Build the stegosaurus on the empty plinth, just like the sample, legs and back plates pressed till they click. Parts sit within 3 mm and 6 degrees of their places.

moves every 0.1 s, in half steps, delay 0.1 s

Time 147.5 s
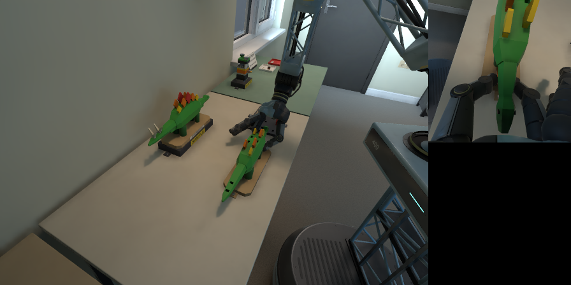C538 R551631421464572441410491543000t500486675i530620661m500508678r470620661e571476414

R505496507t500517492i500492506m500470483r500492506
R511494515t500516493i500492505m500471484r500492505
R515494528i500492505r500492505
R520496537t500517492i500492505r500492505
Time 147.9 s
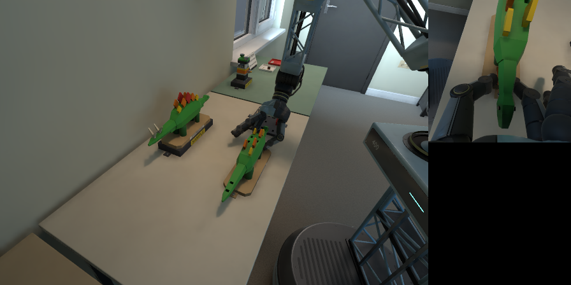C538 R552631422464572441410491543000t500485675i530610668m500508678r470611668e572476414

R525496547i500492505r500492505
R525494553i500492504r500492505
R525492556e505512524
R525492558
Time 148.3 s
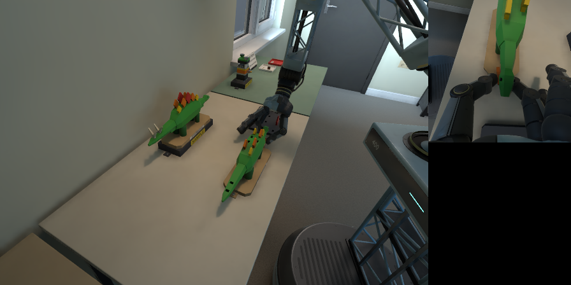C538 R556629431464572441410491543000t500485675i530600674m500508678r470601674e574477419

R522488559503500497500i500496501
R516478556507500495500
R495458544517500494500t500519491i500498501m500468482
R474442531528502490500t500517492m500471484
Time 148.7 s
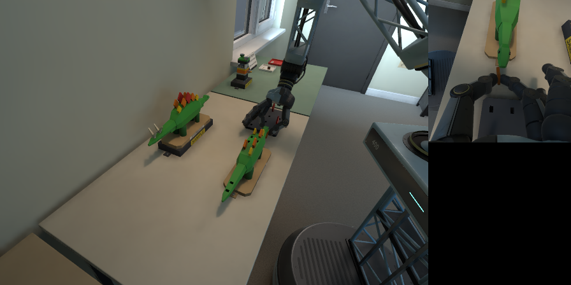C538 R561627444465573442410491543000t500485675i530595676m500508678r470598675e576478423

R461432513533504487500t500519491m500468482
R459434497535504486500t500523488m500463476e521426380
R461440483535502486500t500527485m500458471e537428387
R462444473533502487500t500530483m500454466e561428401
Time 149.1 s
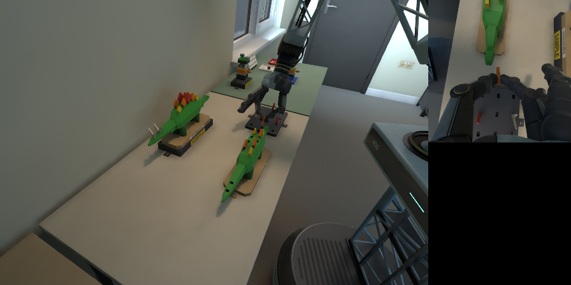C538 R555615448470586460410489543000t500485675i530595676m500508678r470598675e580464404

R465446465532502486500t500535478m500448457e575432416
R465448462532502486500t500536477m500446454e578440422
R461450456532502486500e574450426
R464452453532504486500e564460431
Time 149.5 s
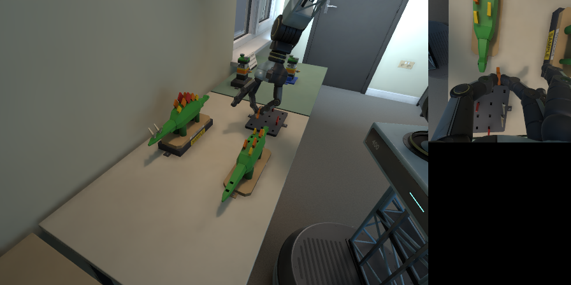C538 R547604442479596481410489542000t500486675i530595676m500508677r470598675e594450386

R470458453531502487500e550470437
R473466453528502488500e537478445
R475472450526502486500e529486451
R478478447526502486500e521490454
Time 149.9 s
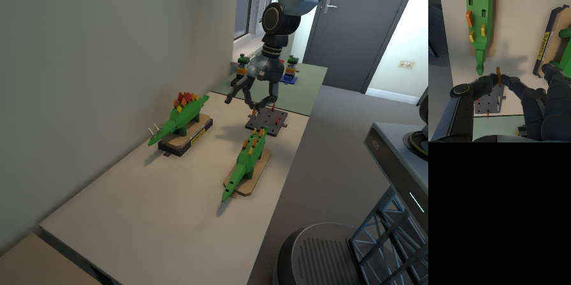C538 R541595433488599503410488541000t500486674i530595676m500508677r470598675e605444373

R481484444528502488500e512494454
R484488441528504488500e504496455
R486492435526504486500e497500456
R487494431526504486500e488504459
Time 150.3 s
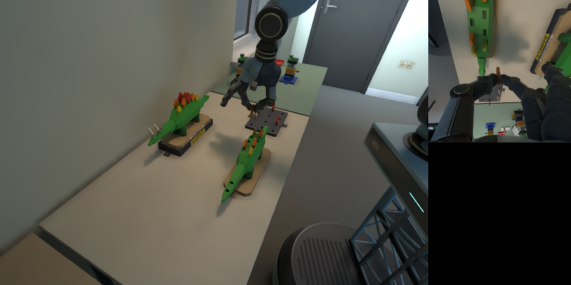C538 R538591422497598522409488541000t500486674i530595676m500508677r470598675e609442364

R486500427529504486500e480510460
R487502425531504485500e469514457
R492512432528502485500e459520454
R498524446521502489500
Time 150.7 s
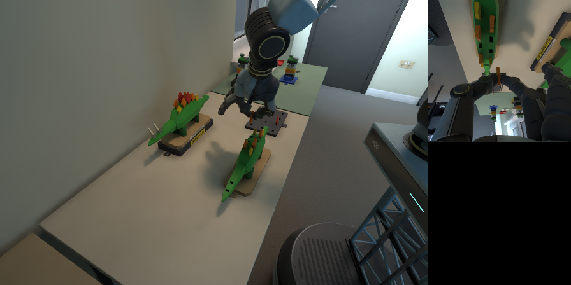C538 R535591408508591541409489541000t500486674i530595676m500508677r470598675e605444355

R503530467511502494500
R505526486
R506518497t500533480i500499500m500448458
Rt500529484i500495502m500453466r500497501
